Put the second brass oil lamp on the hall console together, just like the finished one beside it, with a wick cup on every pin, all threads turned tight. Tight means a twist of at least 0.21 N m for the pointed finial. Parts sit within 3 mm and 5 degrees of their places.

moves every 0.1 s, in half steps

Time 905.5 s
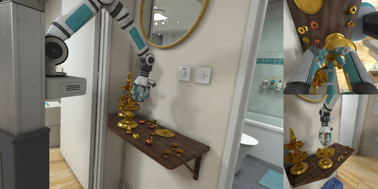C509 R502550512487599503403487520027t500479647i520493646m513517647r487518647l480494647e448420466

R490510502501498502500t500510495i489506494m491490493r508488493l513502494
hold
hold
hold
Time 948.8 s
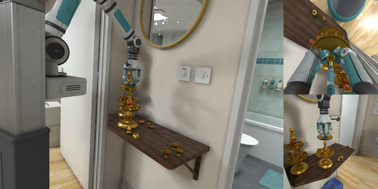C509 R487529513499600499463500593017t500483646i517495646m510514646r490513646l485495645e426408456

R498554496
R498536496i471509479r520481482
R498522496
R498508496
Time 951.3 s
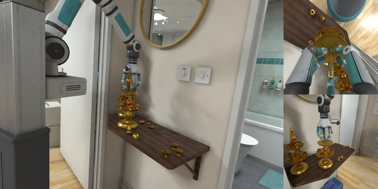C509 R487533513499600499464500593034t500475647i523492647m515520647r485520647l476492646e427408457

R525410498502498499500t500495500i505498500m503504500r497504500l495499500
R550428500504494500500t500491500i508497500m505507500r495507500l492497500
R574478504506492499500t500489500i510497500m506509500r494509500l489497500
R587530510507490497500m505507500r495507500l492497500
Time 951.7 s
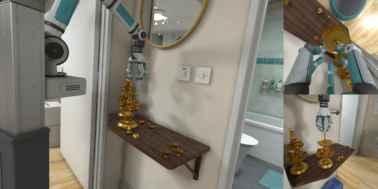C509 R496517513500600502460498592048t500467647i530490647m519526647r481526647l470490646e427408454

R584566513508490494500i505498500
R574582513510490493500
R562590512510490493500
R553594512509490491500i501500500
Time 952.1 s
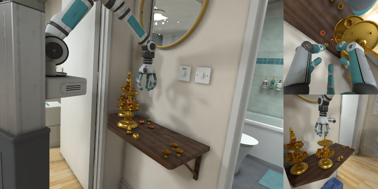C509 R513533517502600509453493588058t500463647i535488647m522530647r478530647l465488646e442415462

R544600511509490491500
R533606511511490491500
R524608514510490489500
R513608519508490488500
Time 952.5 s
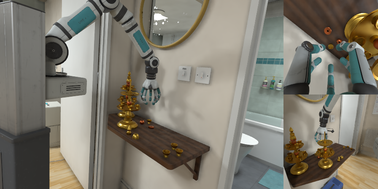C509 R521556520507599516446490584058t500463647i536488647m522530647r478530647l465488646e454425469

R504604529508490488500
R499600538509490490500
R496586537507492490500
R495572533503494492500
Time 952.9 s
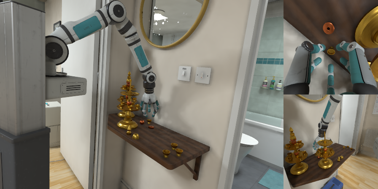C509 R522575527511597521440490580058t500463647i536488647m522530647r478530647l465488646e461437477

R498550525502496495500
R498534514503498497500
R500514504
hold
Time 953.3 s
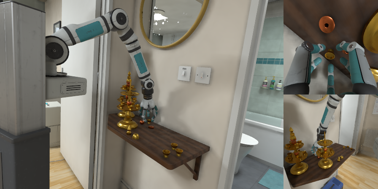C509 R522585532514596523438491578058t500463647i536488647m522530647r478530647l465488646e464443480

hold
R497498499
hold
hold
R499510498
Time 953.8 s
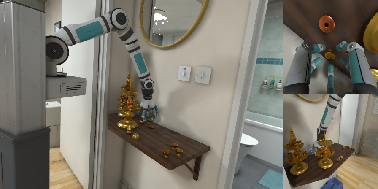C509 R522585532514596523438491578058t500463647i536488647m522530647r478530647l465488646e464443480

R500522500
R500524500
R499518498t500502500i498501500m499498500r501498500l501501500
R499508498498500501500t500505500i495502500m497495500r503495500l505502500
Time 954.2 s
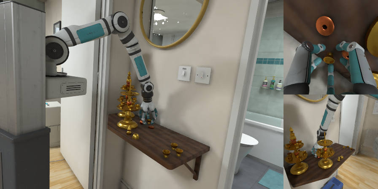C509 R522589532514596523438491578058t500463647i535489647m522530647r478530647l465489646e465446482

R499500498495500504500t500508500i492503500m495493500r505493500l508503500
R498496501493500505500t500510500i493502500m497496500l510503500
R497496499493500503500t500505500i495502500m496496500r503495500l505501500
R499496498495500502500m498498500r501499500l501500500
